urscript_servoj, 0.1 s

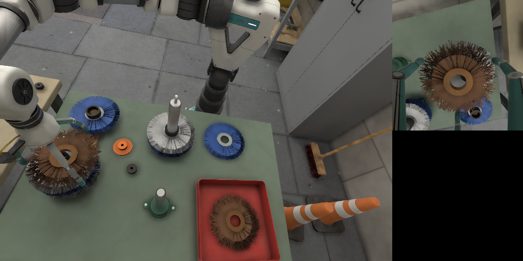R joints 107 58 -104 72 -83 89 -43, 616 -406 185, 0 0 -100, -57 -82 0, 175, tips 0 -100 196, 88 51 196, -90 52 195. Torso joints 291. Base. Camera 785 -73 782, -54 3 -84, -21 96 17
servoj([1.8760, 1.0103, -1.8085, 1.2479, -1.4534, 1.5550, -0.7458])
rq_move(0)
set_thumb([0.000, -0.100, 0.196])
set_index([0.088, 0.051, 0.196])
set_middle([-0.090, 0.052, 0.195])
set_torso([0.291])
set_base([0.000, 0.000, 0.0000])

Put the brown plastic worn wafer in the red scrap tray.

servoj([1.9197, 0.9260, -1.8156, 1.3207, -1.4195, 1.5749, -0.5933])
set_thumb([0.000, -0.079, 0.202])
set_index([0.057, 0.033, 0.205])
set_middle([-0.060, 0.035, 0.204])
set_base([0.000, 0.000, -0.0002])
